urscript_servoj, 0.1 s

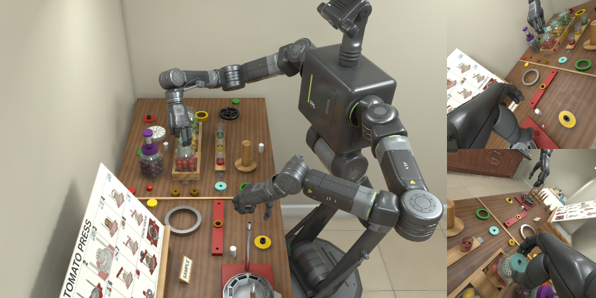R joints 46 41 -30 88 87 -92 -56, 470 -232 160, 0 0 -100, 8 100 0, 35, tips 15 21 124, 24 71 125, 6 71 126, -10 42 56, -22 42 51. L joints 75 73 -77 123 84 -54 4, 398 230 206, 0 -1 -100, -70 72 0, 60, tips 15 -9 124, 24 -85 125, 6 -85 125, -10 -40 66, -21 -39 59. Torso joints 387. Base. Camera 811 1061 1191, -28 -73 -63, -94 35 0
servoj([0.8024, 0.7154, -0.5242, 1.5284, 1.5184, -1.6131, -0.9809]) # right
rq_move(162) # right
set_thumb([0.015, 0.021, 0.124]) # right
set_index([0.024, 0.071, 0.125]) # right
set_middle([0.006, 0.071, 0.126]) # right
set_ring([-0.010, 0.042, 0.056]) # right
set_little([-0.022, 0.042, 0.051]) # right
servoj([1.3160, 1.2777, -1.3392, 2.1406, 1.4644, -0.9488, 0.0668]) # left
rq_move(95) # left
set_thumb([0.015, -0.009, 0.124]) # left
set_index([0.024, -0.085, 0.125]) # left
set_middle([0.006, -0.085, 0.125]) # left
set_ring([-0.010, -0.040, 0.066]) # left
set_little([-0.021, -0.039, 0.059]) # left
set_torso([0.387])
set_base([0.000, 0.000, 0.0000])

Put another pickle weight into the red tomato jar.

servoj([0.8020, 0.7165, -0.5234, 1.5296, 1.5193, -1.6136, -0.9802]) # right
rq_move(201) # right
set_thumb([0.015, 0.042, 0.119]) # right
set_index([0.022, 0.060, 0.123]) # right
set_middle([0.006, 0.060, 0.121]) # right
set_ring([-0.010, 0.043, 0.056]) # right
set_middle([0.006, -0.084, 0.125]) # left
set_ring([-0.010, -0.040, 0.065]) # left
set_base([0.000, 0.000, -0.0001])
